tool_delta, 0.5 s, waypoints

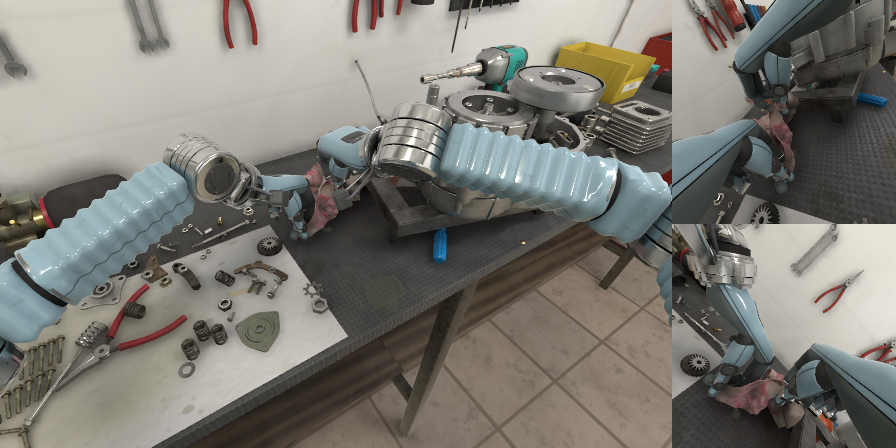R 2 350 502, 8 98 17, -53 -11 84, 0, tips 17 83 125, 18 94 128, 6 70 80, -10 65 58, -22 62 51. L -57 420 461, 15 97 -21, -39 -14 -91, 0, tips 18 -82 126, 18 -97 127, 6 -68 118, -12 -147 122, -21 -61 52. Head -19 41. Camera 1356, 0 66 75, 100 0 0

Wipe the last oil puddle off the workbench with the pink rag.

R502498505500500500500t501518492i505476490m501499497r500500500l501500500 L499500506500500500500t502480491i505524491m500488510r500493500l500500500
